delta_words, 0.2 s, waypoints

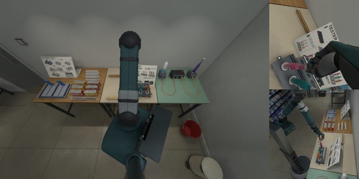R -11 781 611, 24 96 -14, -28 20 94, 0, tips 16 37 124, 23 47 124, 6 53 126. Base. Head -64 57. Camera 1055, 0 84 54, 100 0 0

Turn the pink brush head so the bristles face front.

R left 3 down 1 near 3 tipaway 3 ccw 6 tipright 3 open 1t500505499i499498499m500497498 B500500500
